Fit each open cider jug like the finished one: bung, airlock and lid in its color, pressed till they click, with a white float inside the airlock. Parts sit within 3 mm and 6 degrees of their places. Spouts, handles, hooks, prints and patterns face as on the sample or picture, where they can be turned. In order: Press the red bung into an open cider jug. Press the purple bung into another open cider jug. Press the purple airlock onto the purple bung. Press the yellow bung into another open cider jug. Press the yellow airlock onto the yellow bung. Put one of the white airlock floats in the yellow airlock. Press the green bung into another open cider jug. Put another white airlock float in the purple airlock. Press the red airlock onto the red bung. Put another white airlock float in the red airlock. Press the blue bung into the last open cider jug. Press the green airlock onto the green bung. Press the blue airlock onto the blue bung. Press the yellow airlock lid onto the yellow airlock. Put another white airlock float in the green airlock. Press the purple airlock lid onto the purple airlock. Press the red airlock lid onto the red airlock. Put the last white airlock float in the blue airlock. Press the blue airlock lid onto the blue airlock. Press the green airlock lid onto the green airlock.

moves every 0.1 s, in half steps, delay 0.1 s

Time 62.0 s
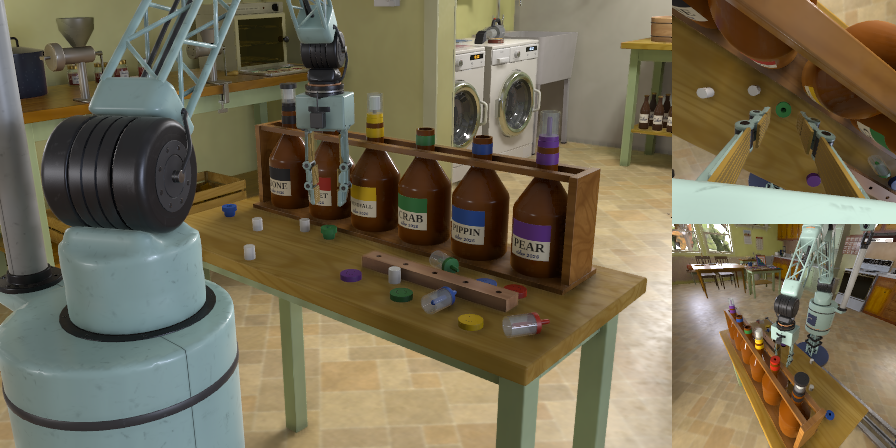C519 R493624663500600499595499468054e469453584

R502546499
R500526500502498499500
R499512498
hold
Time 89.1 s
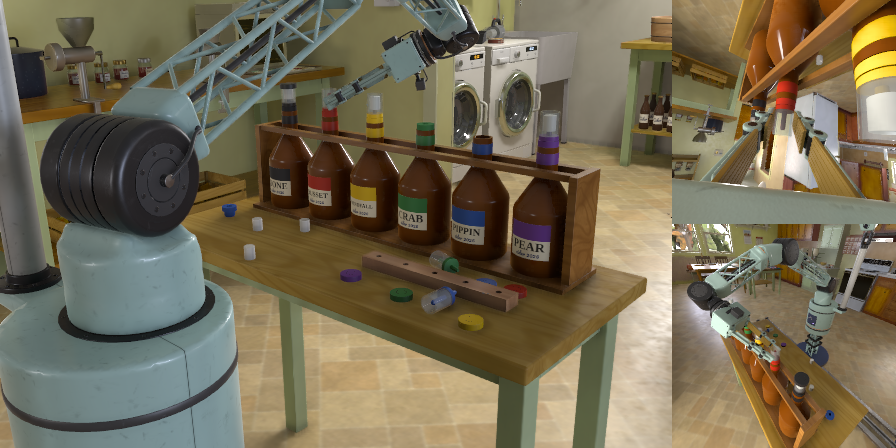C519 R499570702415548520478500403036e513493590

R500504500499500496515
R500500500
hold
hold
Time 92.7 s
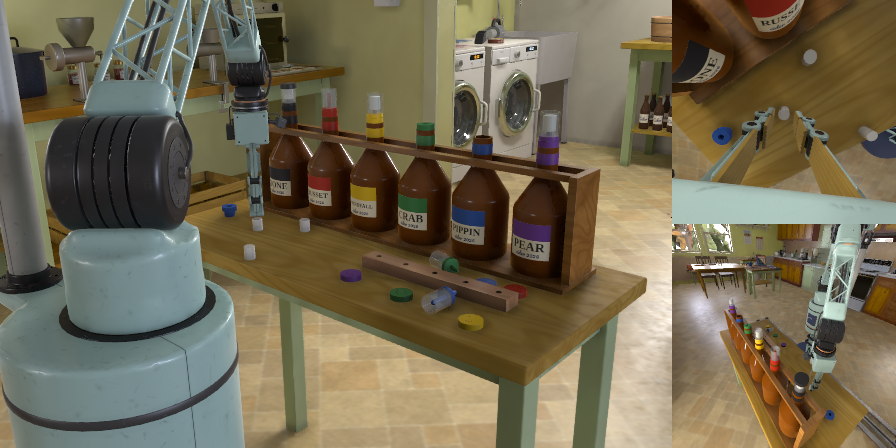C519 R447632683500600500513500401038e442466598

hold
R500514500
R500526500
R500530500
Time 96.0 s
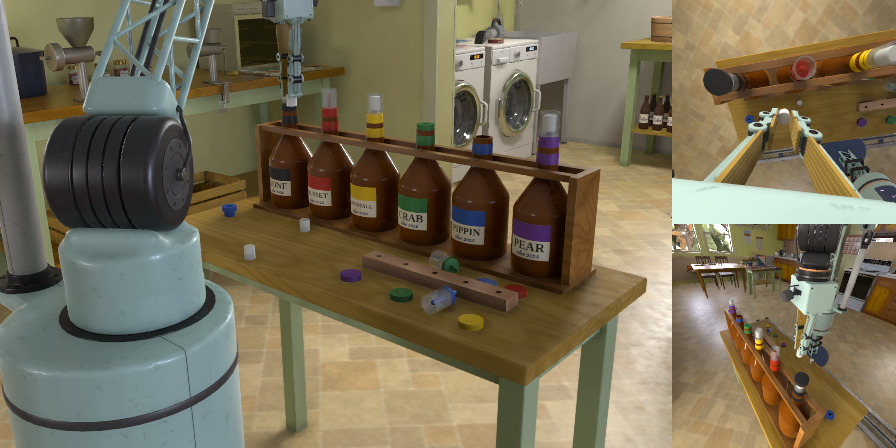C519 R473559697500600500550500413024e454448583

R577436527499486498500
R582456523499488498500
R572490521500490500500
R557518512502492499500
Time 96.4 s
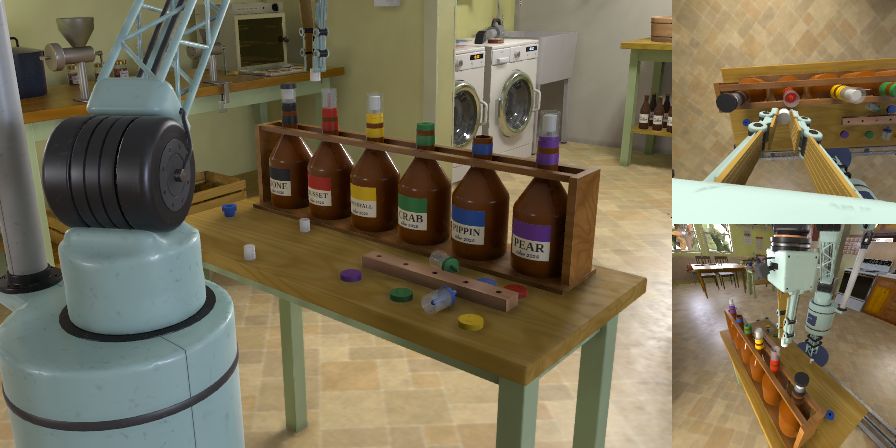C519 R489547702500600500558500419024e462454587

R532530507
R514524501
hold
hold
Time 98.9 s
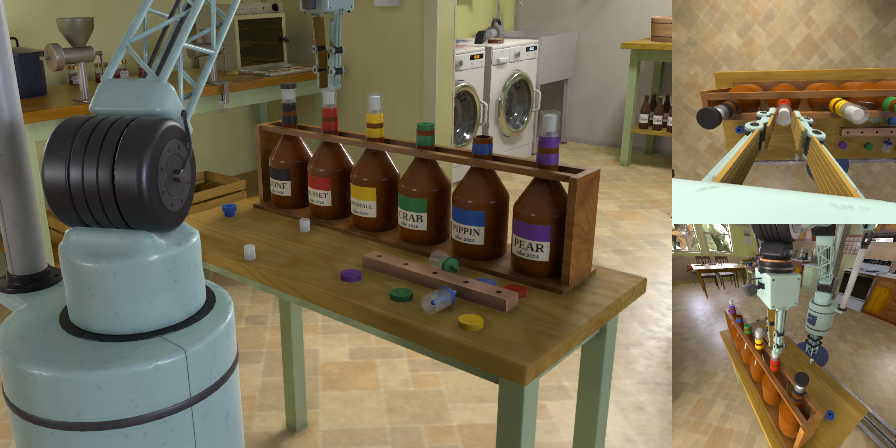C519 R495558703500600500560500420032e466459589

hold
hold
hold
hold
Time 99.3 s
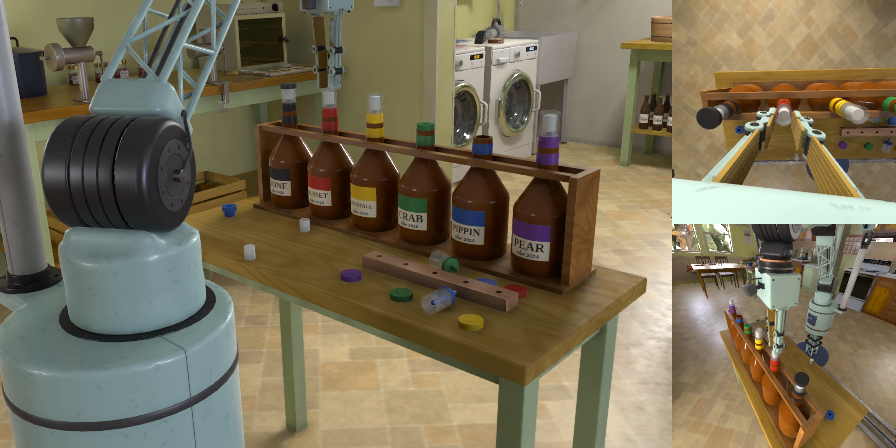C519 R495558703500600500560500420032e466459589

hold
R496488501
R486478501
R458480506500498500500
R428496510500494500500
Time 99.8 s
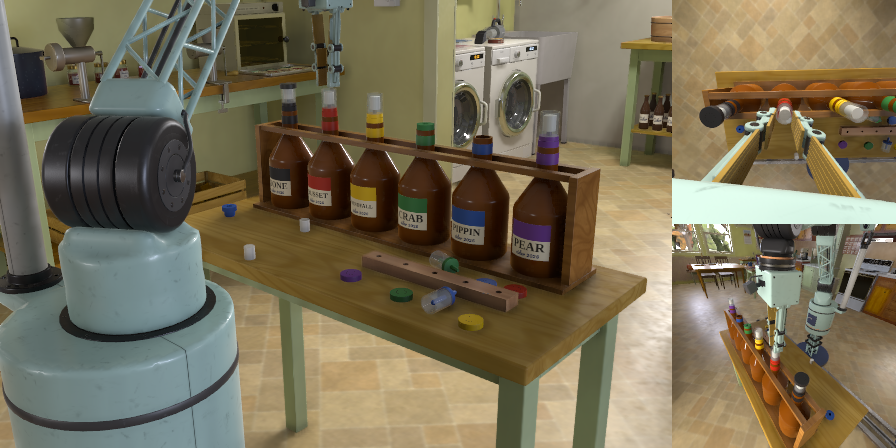C519 R494557703500600500560500420032e465458589

R406522515500492500500
R401544515499490498500
R406560515500490500500
R411570514500488500500
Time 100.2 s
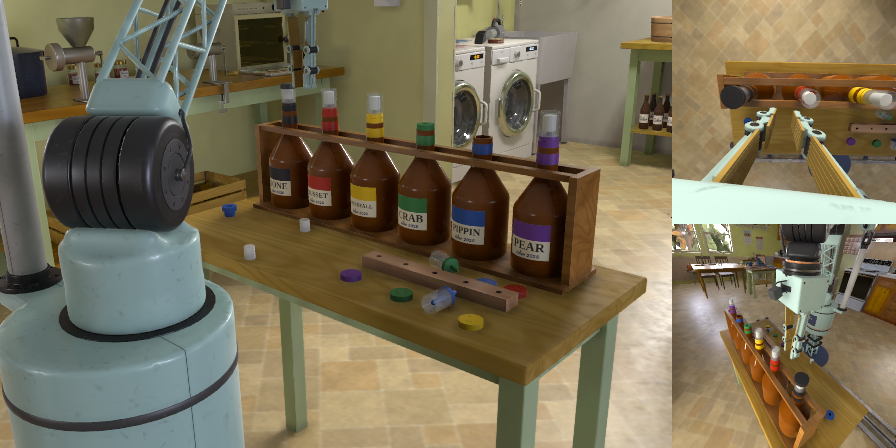C519 R477559706501600500564500423032e456458591

R416574512501488502500
R419580512500488503521
R426584512501490502500
R428586510501490502500
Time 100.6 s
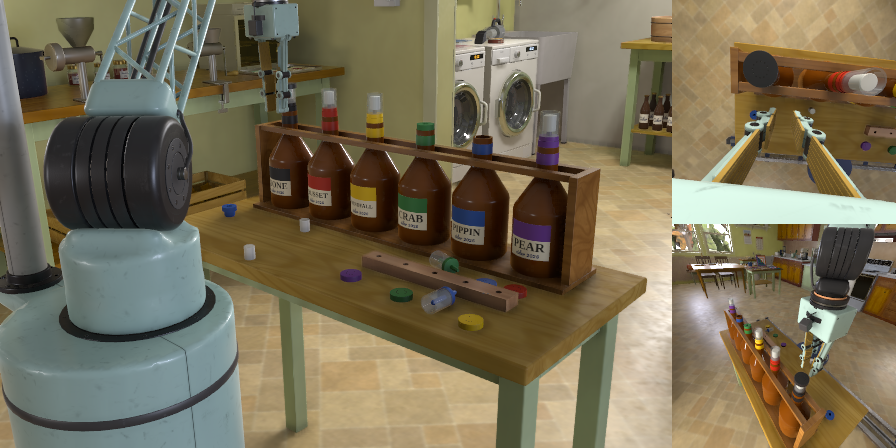C519 R459575709501600499570499429032e447462595

R431588511501488502500
R434590511501488502500
R438594510501488502500
R440596509501488502500
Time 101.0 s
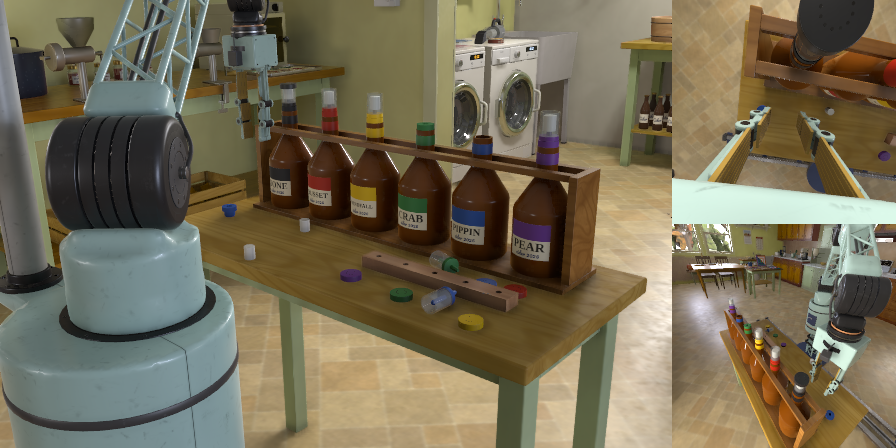C519 R445593711501600499576499435053e440469600

R444598508501490502500
R447598508503490500500
R451596507503490500500
R458588506501492502500
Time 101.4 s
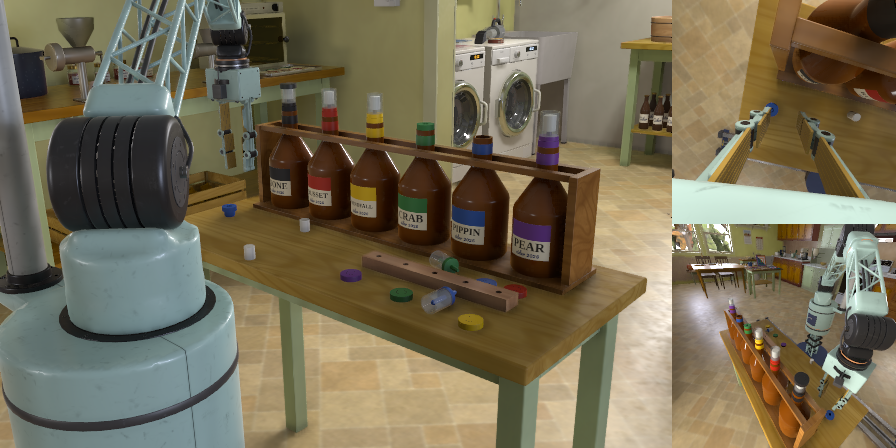C519 R433613712501600499581499441053e433479606

R470576504503494503500
R480560504504494502500
R488538502
R494522502
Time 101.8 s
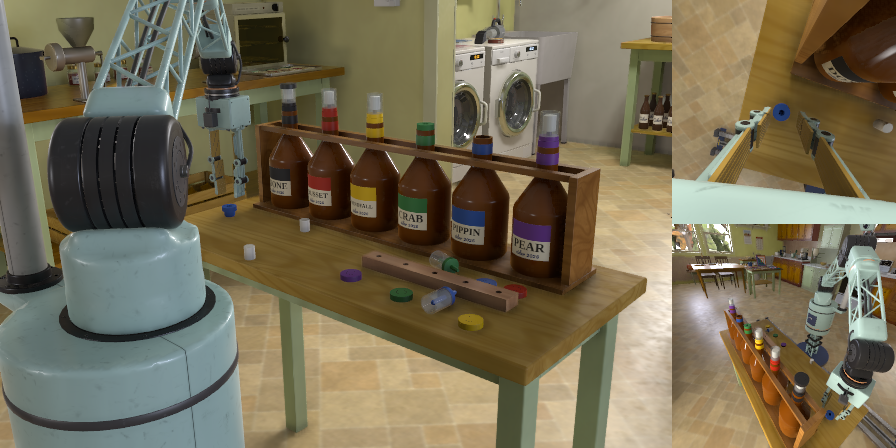C519 R426630713500600499584499446053e429488610

R497510500
R500504500
R500500500
hold
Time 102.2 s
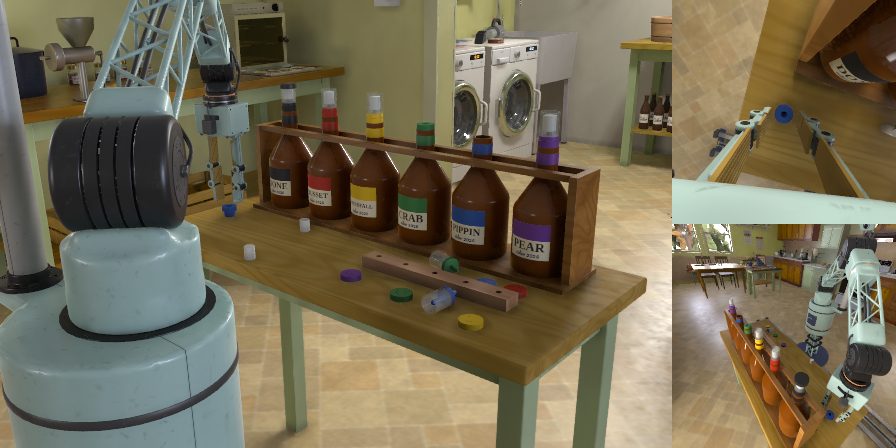C519 R425633714500600500584500446053e428490611

hold
R501514502
R501528502
R501532502
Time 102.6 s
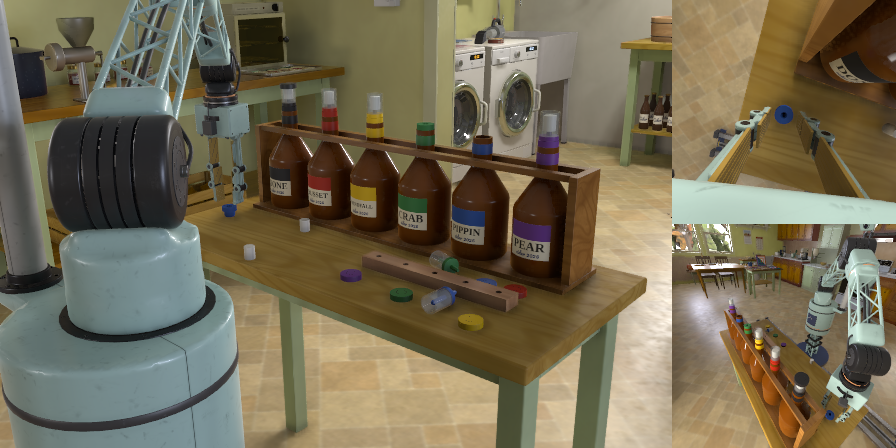C519 R425634714500600500584500446053e428490611

R500522500
R500508500500500500500
hold
hold
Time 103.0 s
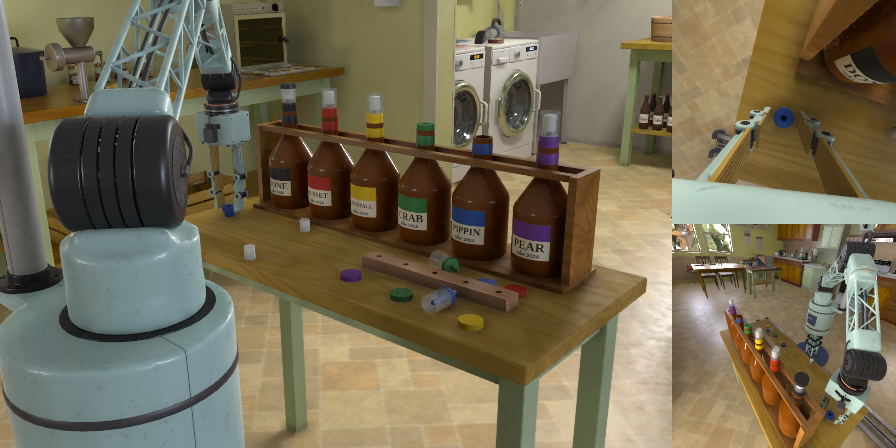C519 R425639714500600500584500446053e429493612

R500500500500500500460
R500500500500500500460
R500500500500500500460
R500500500500500500460
R500500500500500500460
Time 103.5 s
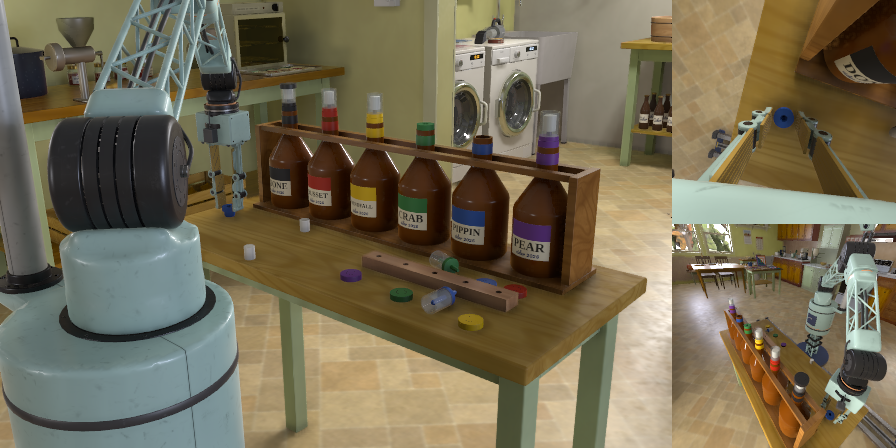C519 R425638714500600500584500446040e429493612

hold
hold
R505488496
R511474491
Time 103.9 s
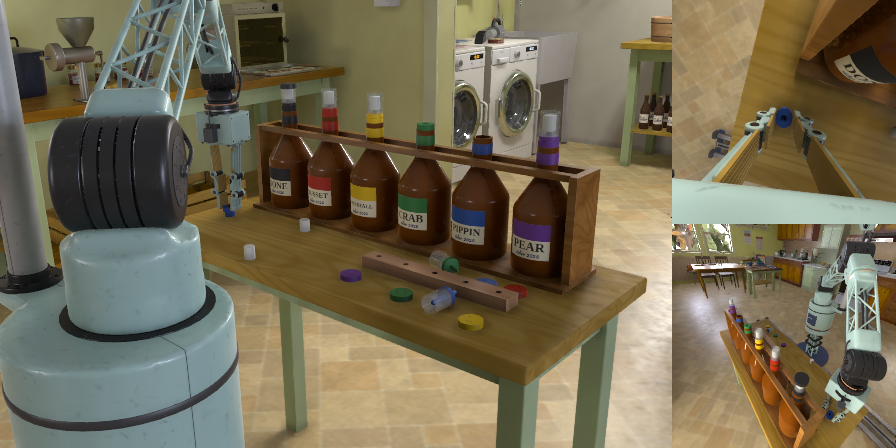C519 R425638714500600500584500446032e429493612

R528452477
R543436464500502500500
R557426453
R563422448497502500500
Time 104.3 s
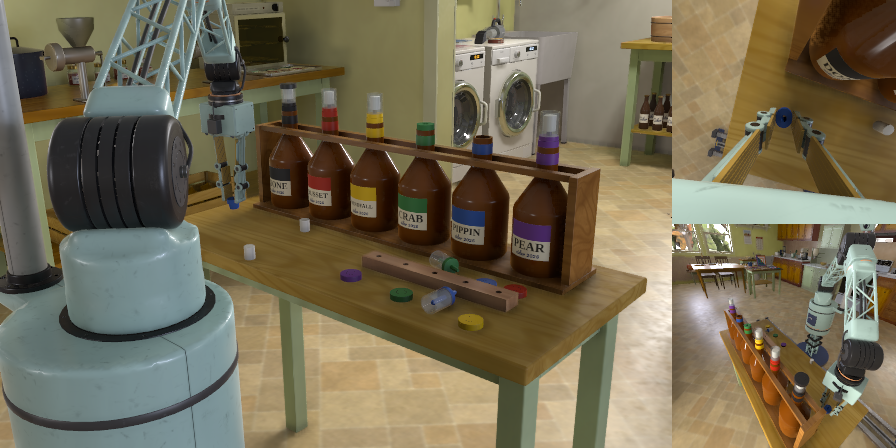C519 R430630710500600501584500445031e432483608

R570428447496504501500
R573428447
R577432446
R579434445496502498500
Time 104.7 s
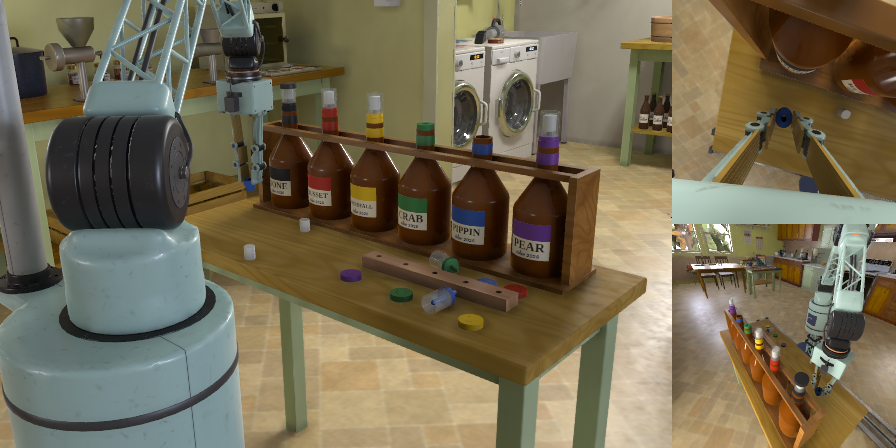C519 R444615699499600502583502444031e440466598

R582438445496504498500
R583440447496504498500
R584442448496504498500
R585444445
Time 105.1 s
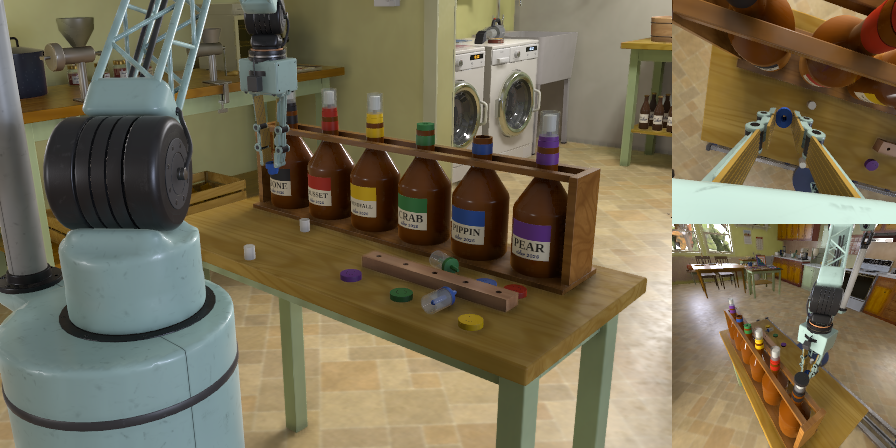C519 R461602687499600502582502442031e449453587

R587446446496502498500
R590448446496504498500
R592452448
R590454446497504500500
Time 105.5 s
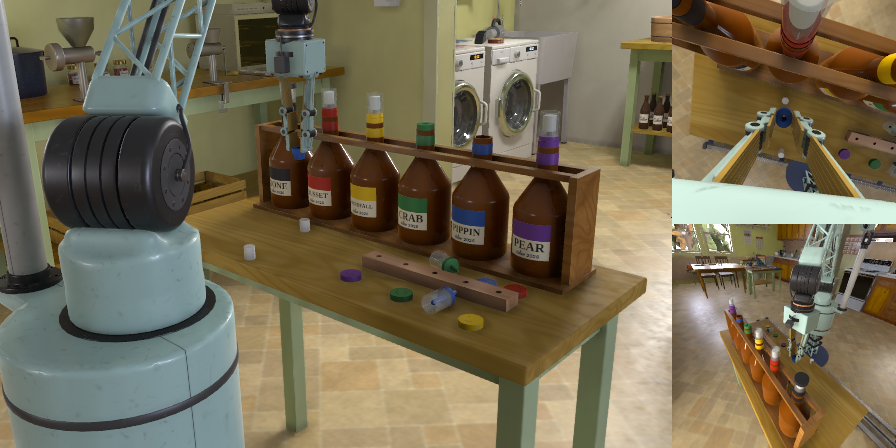C519 R479590676500600501580501440031e458443577

R592454448
R593456446497504497500
R596458449497504497500
R596460449
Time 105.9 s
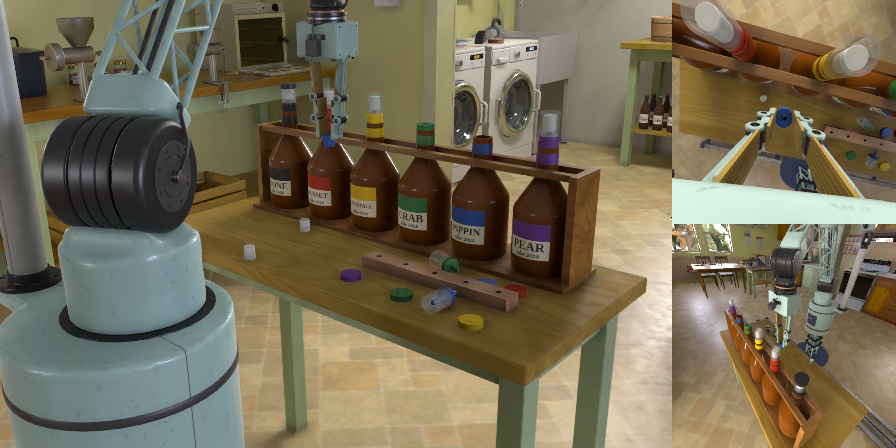C519 R497581665499600501579501438031e467436567

R597464448497504500500
R597466448
R597468448499504498500
R597470448497504497500
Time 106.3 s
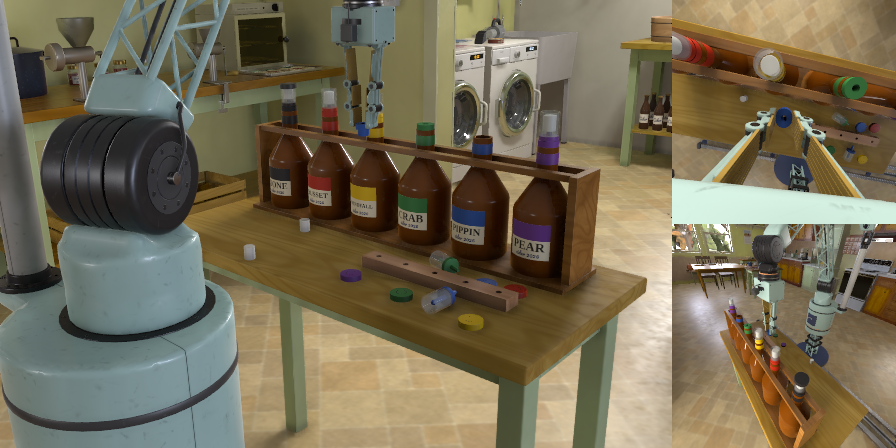C519 R517573654499600501577502437031e476432559

R600470448
R601474450497502497500
R601478450499504498500
R601482450
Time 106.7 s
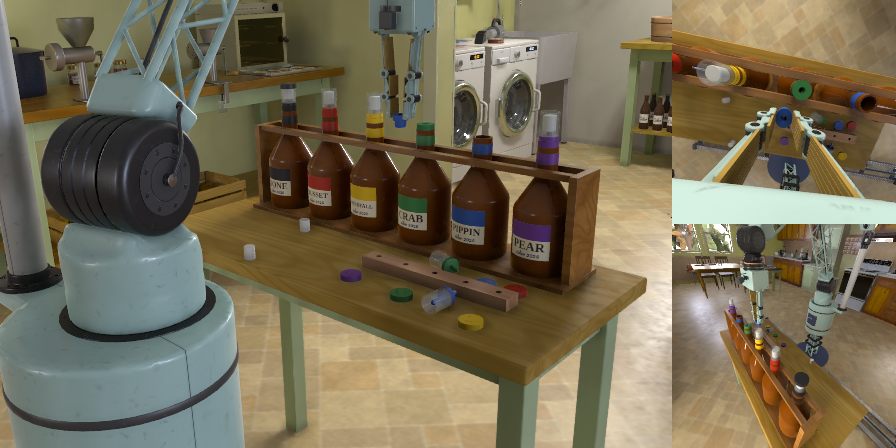C519 R538567643499600501576501435031e485430551

R604486450499502498500
R603490451497502497500
R599498454497504497500
R591504459
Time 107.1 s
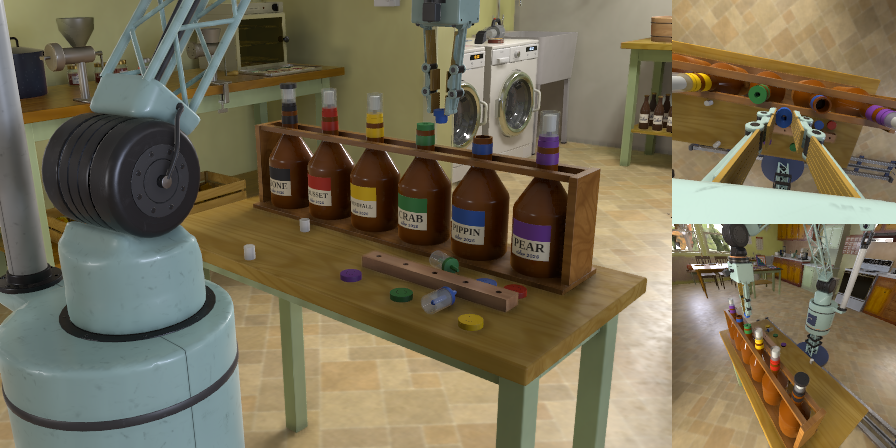C519 R559564633499600500575501434031e496431546

R576512466
R555520475
R533522486
R515518493500502497500
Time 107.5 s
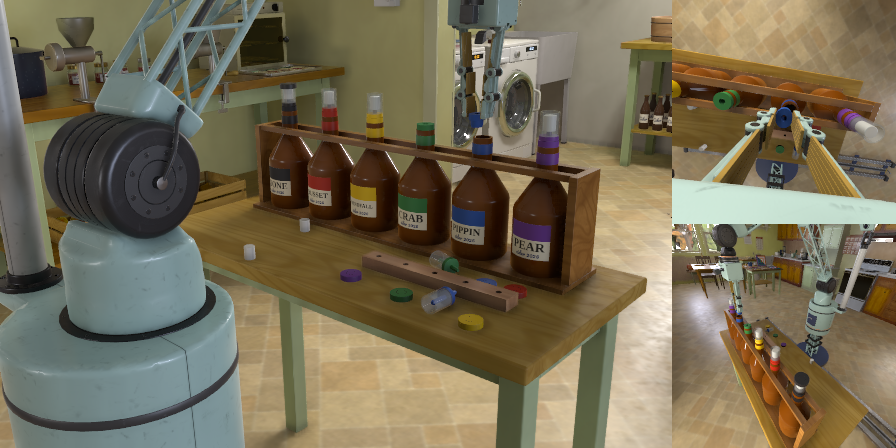C519 R575566626499600500574501433031e505434544

R503508497
hold
hold
hold
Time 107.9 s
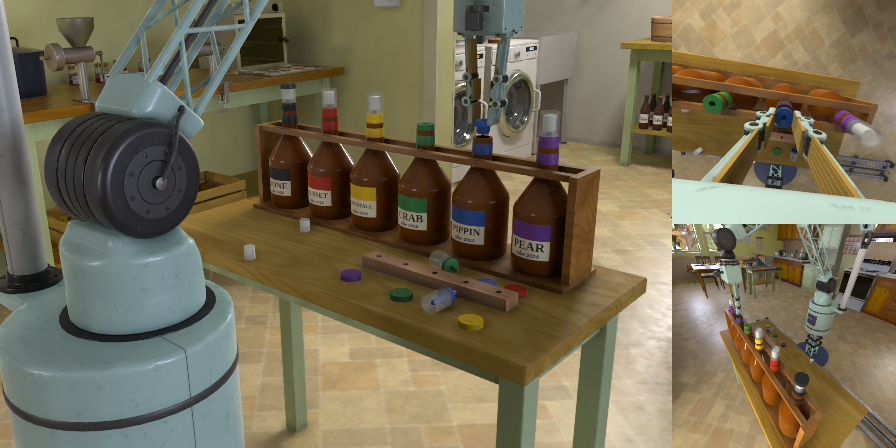C519 R577568625500600500573500432034e506435544

R501500502
hold
hold
hold
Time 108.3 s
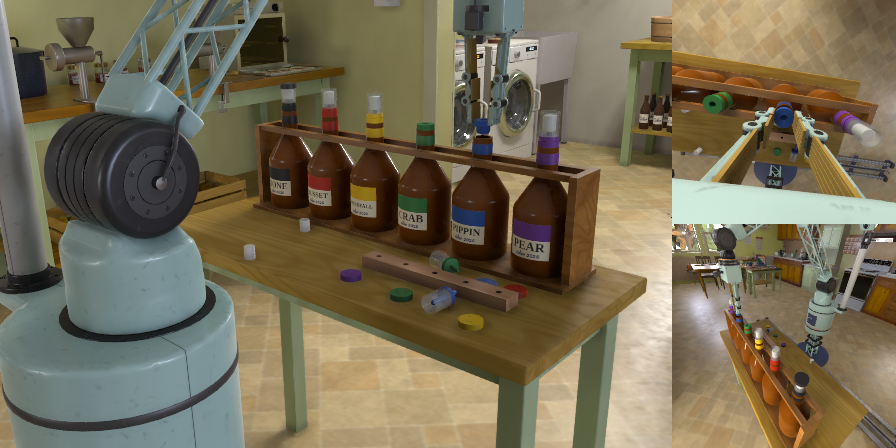C519 R577568625500600500573500432037e506435544

R500508500
R500516500
R500522500
R500522500
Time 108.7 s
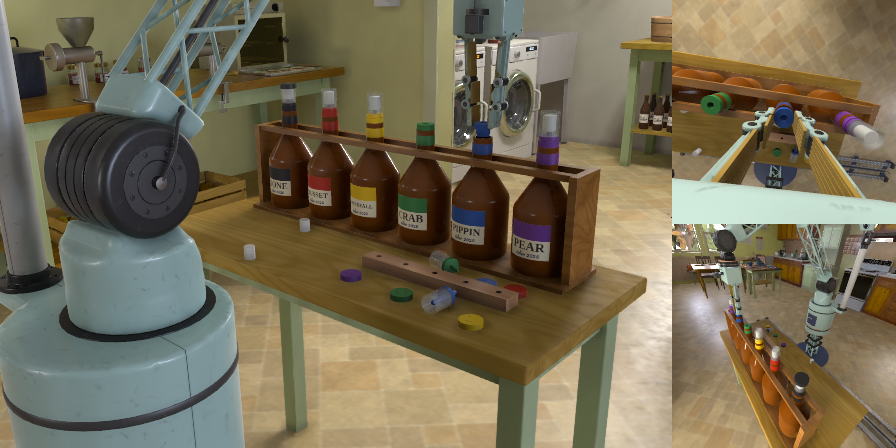C519 R577570625500600500573500432037e506435544

R500520500
R500520500
R500522500
R500528500
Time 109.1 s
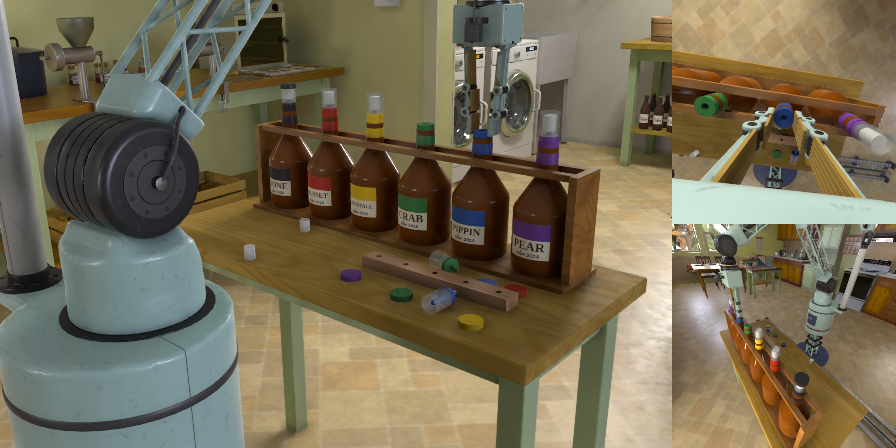C519 R577574625500600500573500432037e507436546

R501536502
R501546502
R501548502
hold
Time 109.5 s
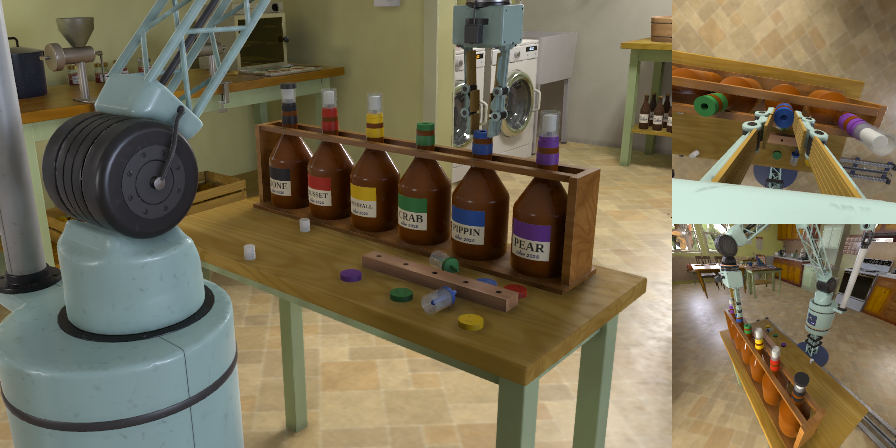C519 R577574625500600501573501432037e508437546

hold
R500526500
R500506500499500498515
R500500500
hold
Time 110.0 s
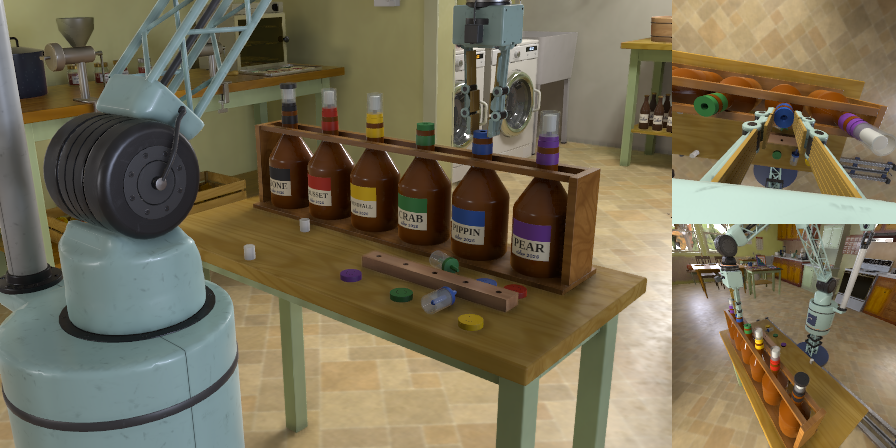C519 R577574625500600501573500432037e507436545

hold
hold
hold
R499498498
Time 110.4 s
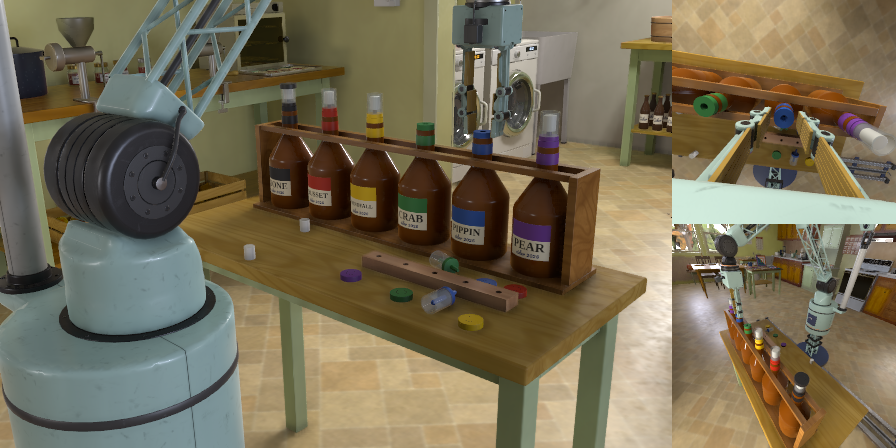C519 R577574625500600500573500432053e507436545

R495490497
R490480490500498500500
R472474476499490498500
R455476462500480497500
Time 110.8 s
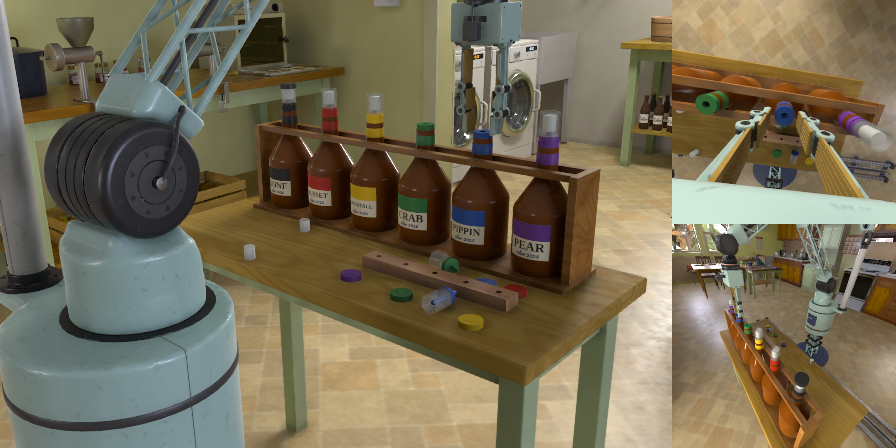C519 R576572624500600500574500432053e506435544

R442494452499472496500
R441516450498466494500
R446538457498464494500
R451546460498464494500
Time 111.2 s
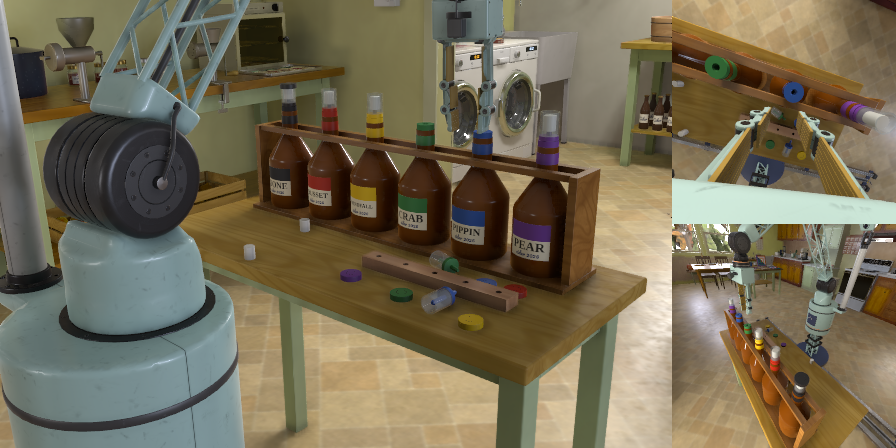C519 R565571615504600501585497447053e497425537

R462554467498464494500
R469562471496462495491
R472564476496462495500
R478566479498464494500
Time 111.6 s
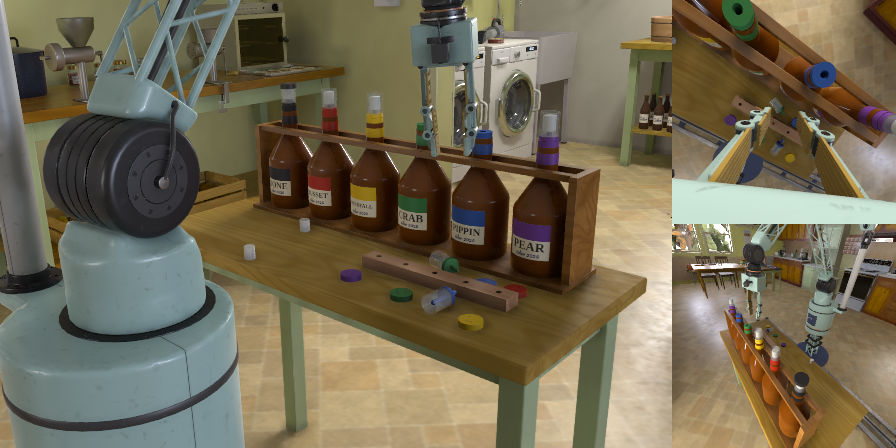C519 R557582608509600501596492472053e492422535

R480568483498464494500
R486570486499464493500
R487572487499464493500
R488572489499464493500
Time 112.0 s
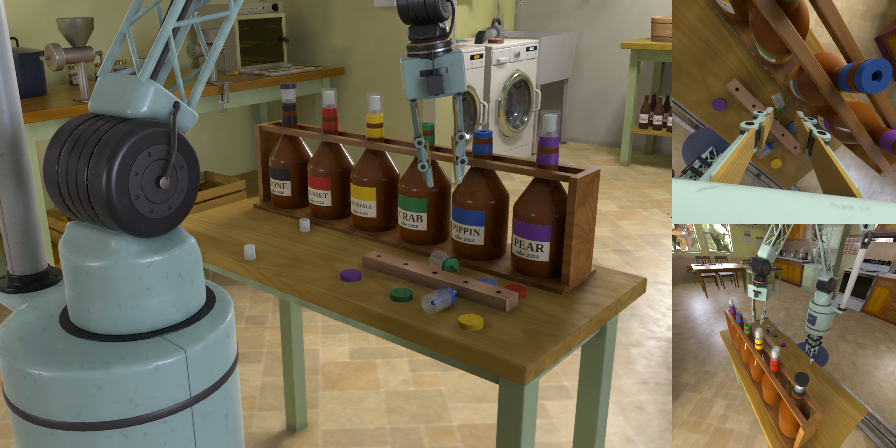C519 R553597604513599503599487498044e493425539

R494576492498464494500
R498578494499464493500
R500576497501466494500
R500572497501468494500
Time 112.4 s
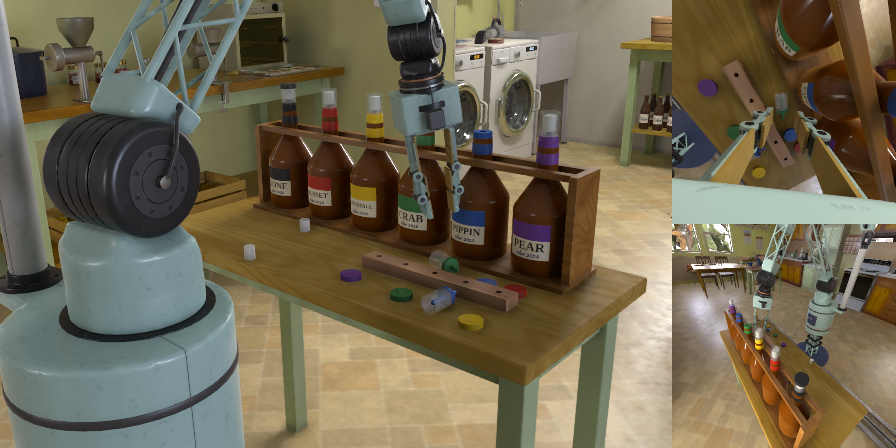C519 R551612602517598506595482524044e497431545

R506562501499474496500
R506552501499482496500
R504534502500490497500
R504522502
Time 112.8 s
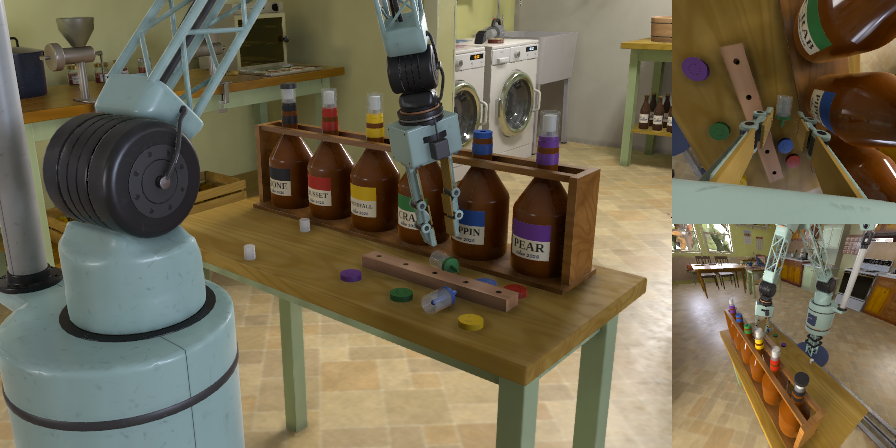C519 R552626602518598508588480542044e503438552

R503508500
hold
R500500500
hold
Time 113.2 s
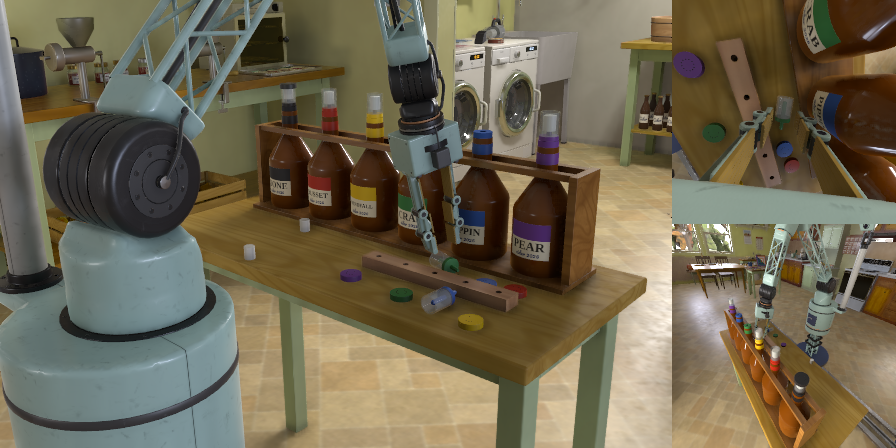C519 R552629602519598509588479544044e504440553

hold
R503518503
R505538503500502500500
R509552505
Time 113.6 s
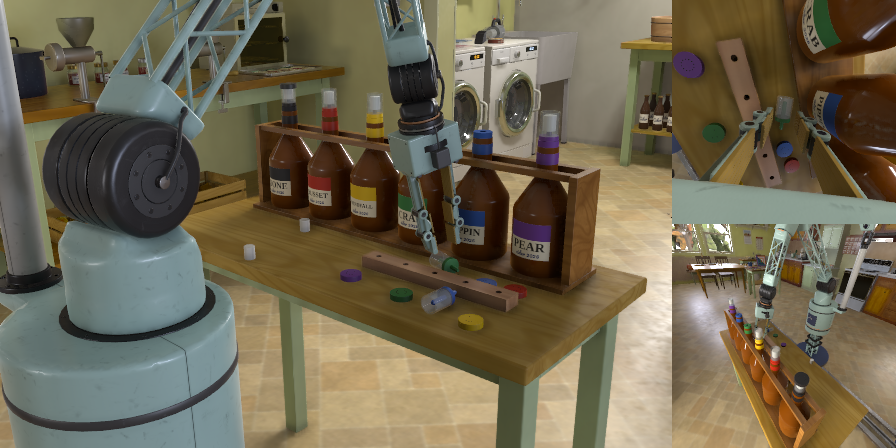C519 R552629602519598509587479544044e505441554

R508546504
R507534505
R504524502
R503512500
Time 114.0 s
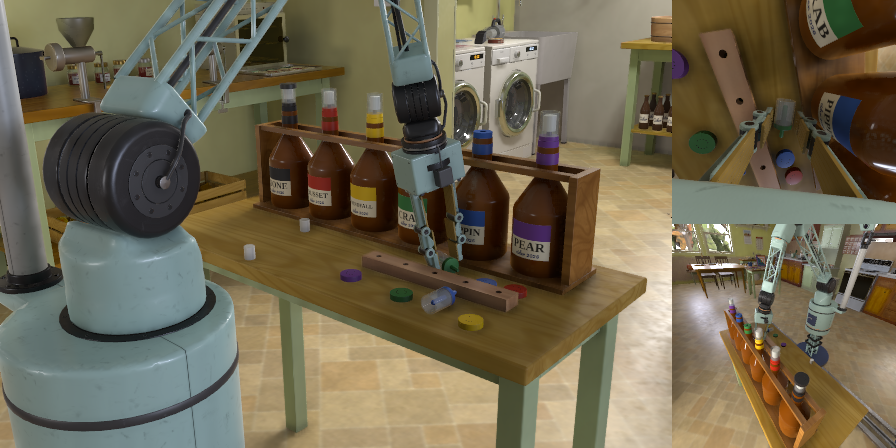C519 R554639603519598509588480543044e509448559

hold
hold
R500498500500500500460
R500500500500500500460
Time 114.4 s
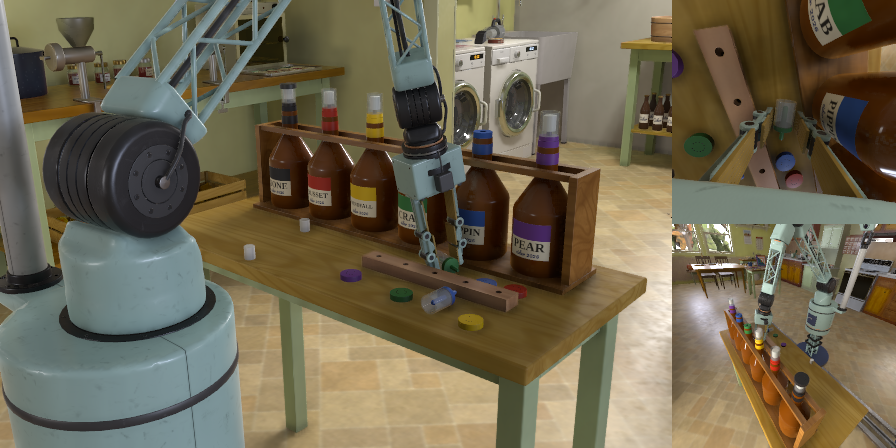C519 R554641603519598509588479543044e510449559

R500500500500500500460
R500500500500500500460
hold
hold
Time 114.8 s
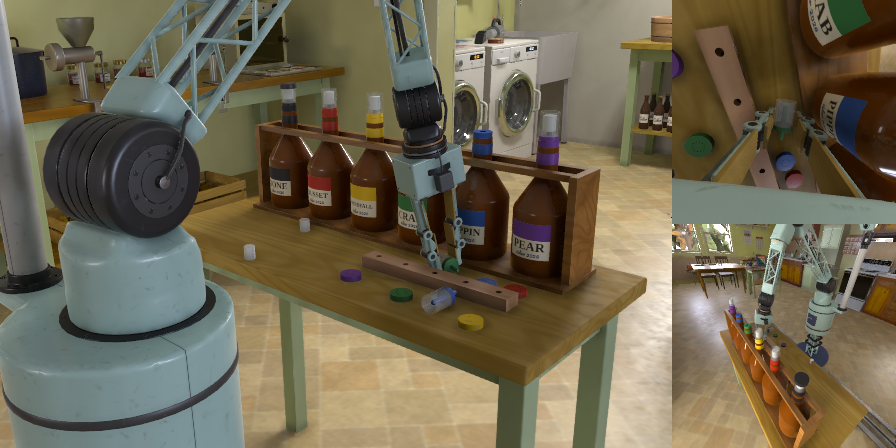C519 R554641603519598509588479543036e510449559

R500498500
R497486500
R493470498503500500500
R489446499513504500500
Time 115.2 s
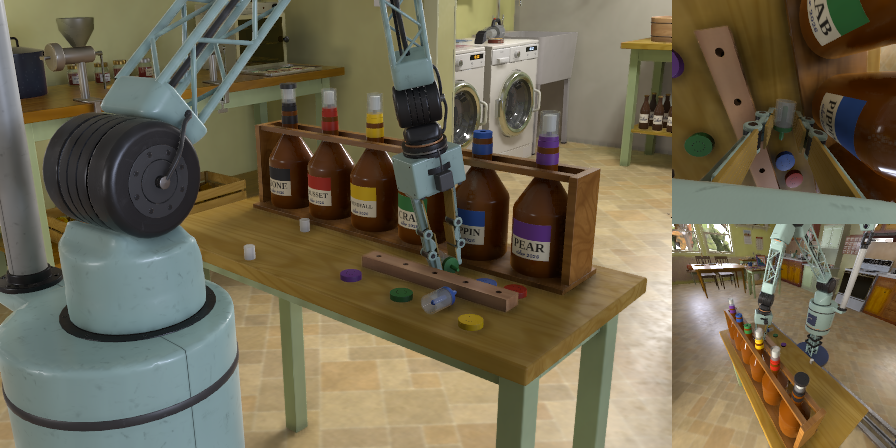C519 R554640603519598509588479543036e509449559

R486428499524506501500
R484416500533510502500
R483418501538512502500
R481422505539512504500
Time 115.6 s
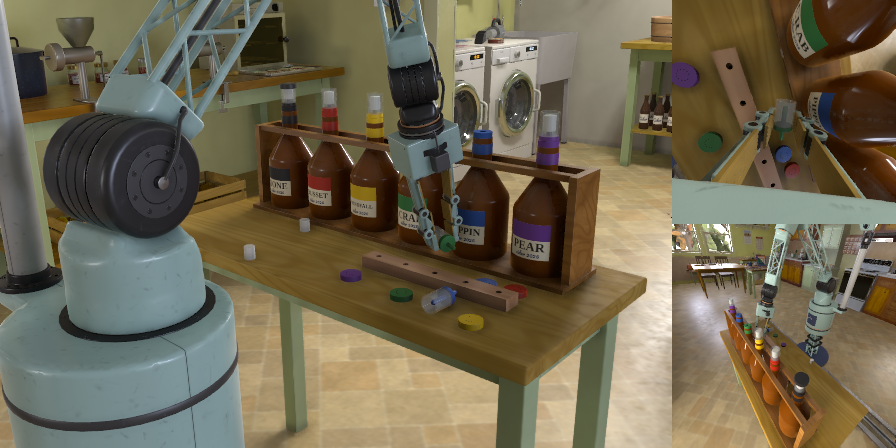C519 R552625604520595522589473536036e505437548

R481424511541510505500
R483426514539510507500
R486426517542510507500
R488424520542510507500
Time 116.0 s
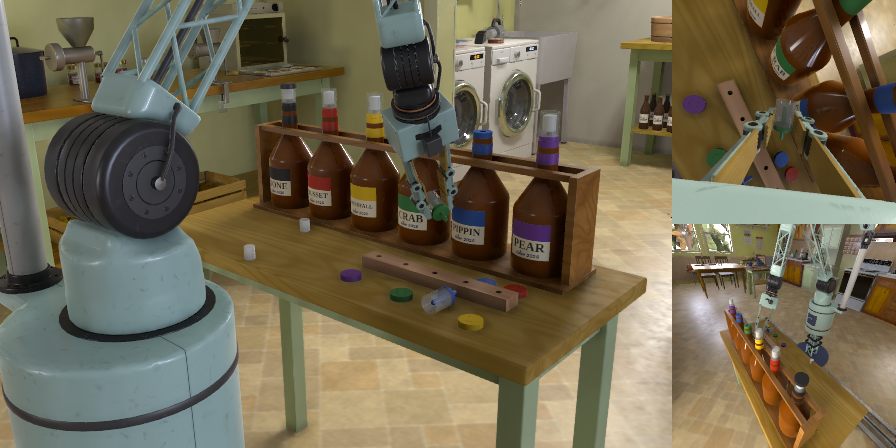C519 R549609606521587545592467519036e501426535

R494424524542510507500
R495428528542508510500
R494428531542506510500
R495428535543504508500
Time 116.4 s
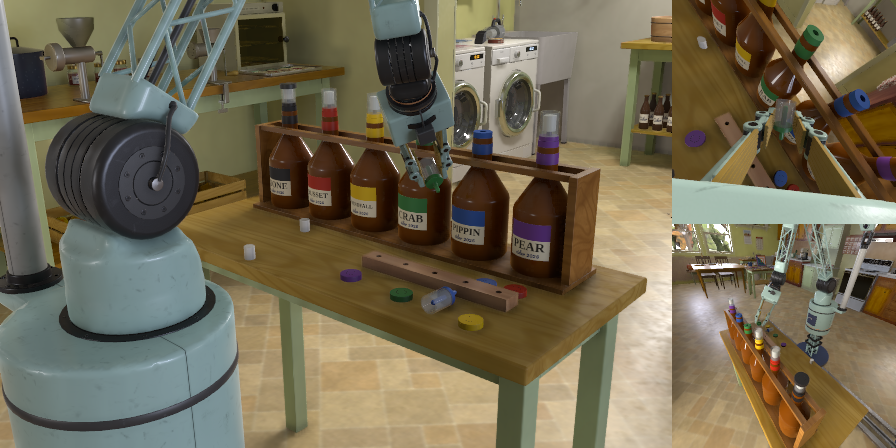C519 R547593610522572565595468503036e499421527

R498430538543504508500
R502432543545504510500
R501434546545502510500
R501436551545500510500
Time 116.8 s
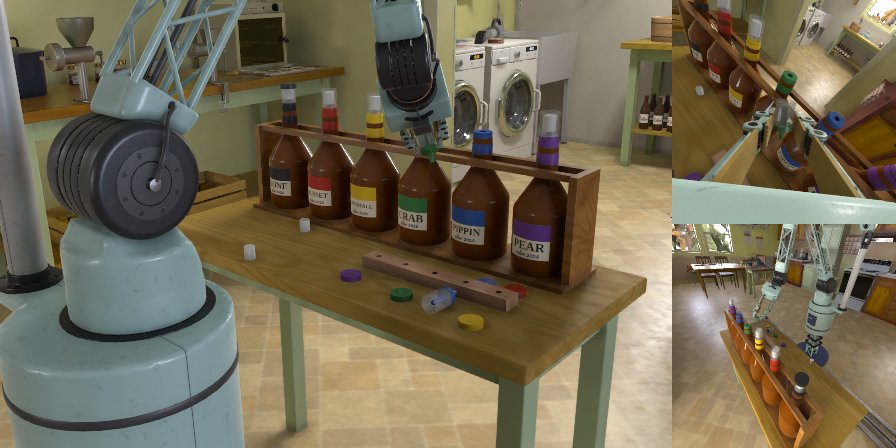C519 R546579618521553582597476491036e502421524

R503440557545498510500
R507444562545496510500
R508452566545494510500
R511462569545492510500
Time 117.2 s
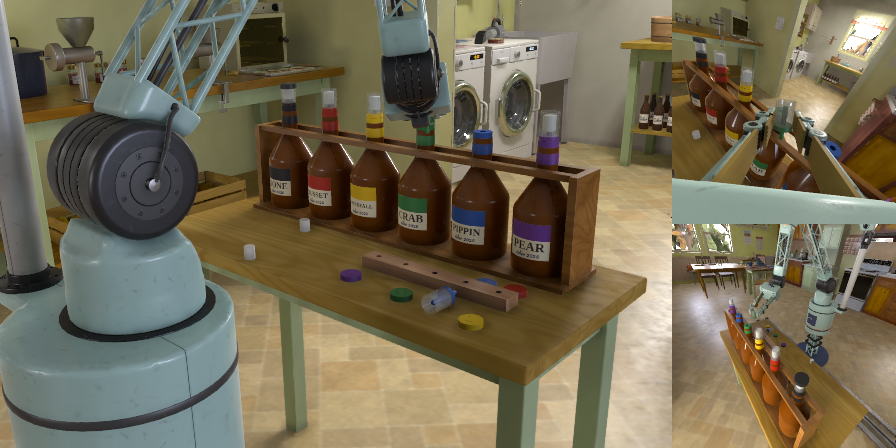C519 R546566629518530594598487486036e508427529

R513476572542492510500
R513498562535494508500
R510518549526496507500
R509526529517498504500
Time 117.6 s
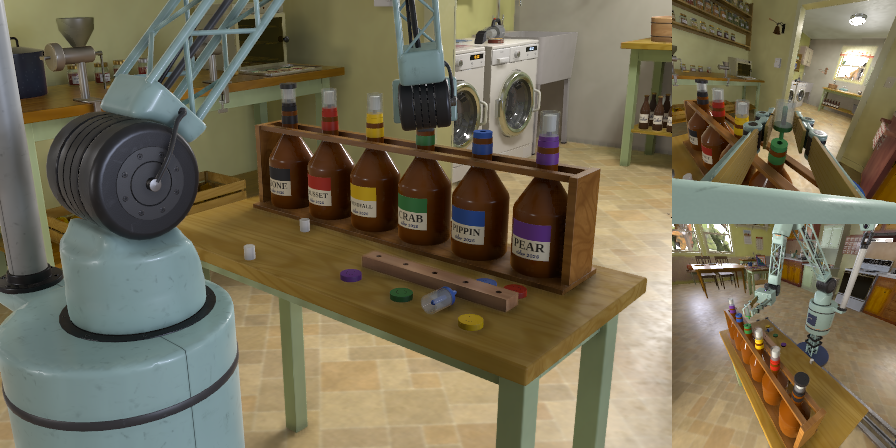C519 R548560643511507599599497489036e518440540

R506524513
hold
hold
R500502500
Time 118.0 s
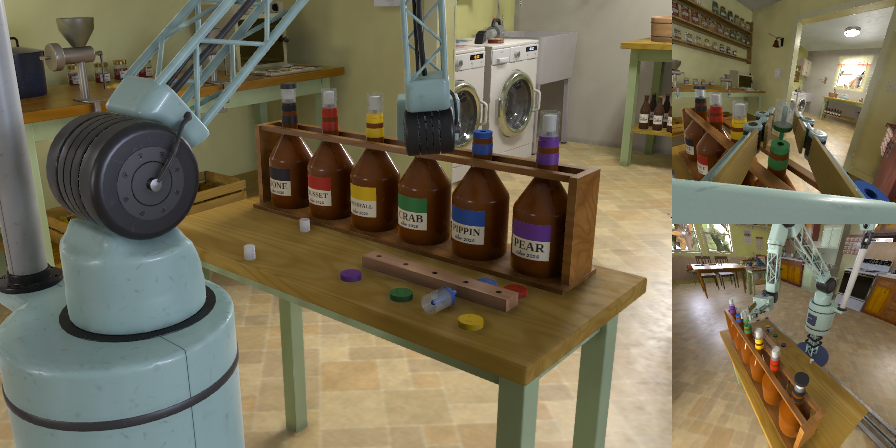C519 R549565647510499599599500490036e524449547

hold
hold
hold
R501506502
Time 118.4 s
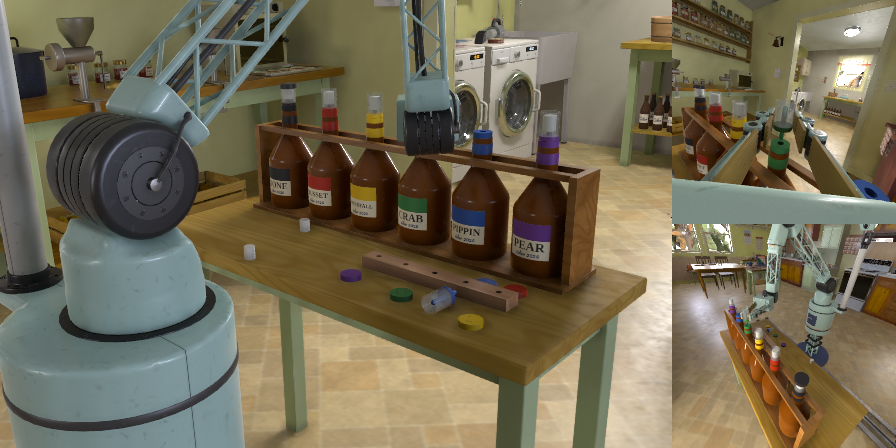C519 R549565647510500599599500490036e523449547

R501516502
R500526500
R500532500
R500532500
